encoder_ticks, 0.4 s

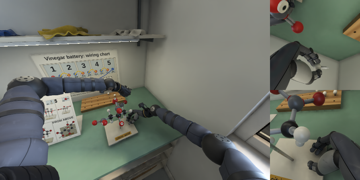R joints 71 -5 -94 51 119 -40 9, 511 231 36, -57 45 -68, 72 68 -15, 22, tips 15 28 124, 24 65 125, 6 65 125, -10 41 66, -22 39 60. L joints 110 59 -123 98 72 -28 -103, 679 322 201, 98 11 -17, 9 54 84, 14, tips 15 -32 124, 24 -61 125, 6 -62 126, -10 -43 57, -22 -42 52. Torso joints 708. Base. Head 22 33. Camera 129 31 590, 78 31 -54, 37 -93 0
2854,1995,980,2624,3406,1595,2150,22,15,28,124,24,65,125,6,65,125,-10,41,66,-22,39,60,3300,2721,654,3157,2862,1733,881,14,15,-32,124,24,-61,125,6,-62,126,-10,-43,57,-22,-42,52,708,0,0,2048,2297,2426

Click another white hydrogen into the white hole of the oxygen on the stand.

2839,1981,974,2595,3405,1580,2137,31,15,28,125,24,65,125,3,83,131,-10,41,66,-21,39,60,3433,2658,671,3242,3121,1393,639,0,15,-40,122,23,-58,124,6,-58,124,-10,-43,57,-22,-42,52,707,0,0,2048,2296,2426
